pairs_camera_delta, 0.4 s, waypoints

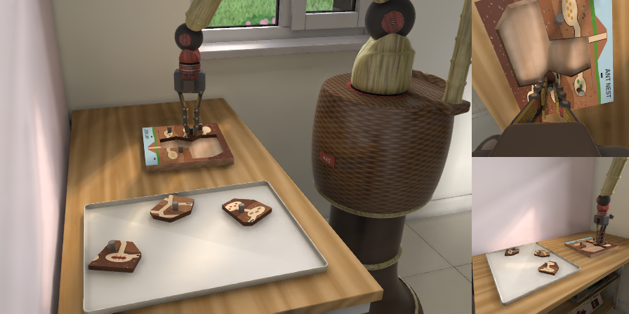R -140 -95 1441, -2 90 43, -100 -1 -2, 12. Base. Camera 594, 1 -90 -44

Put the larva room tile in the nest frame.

position x=+0 y=+2 z=+1 rotation rx=+0.3 ry=-0.5 rz=-0.2 grip=+19 | base forward=+0 left=+0 turn_left=+0.0
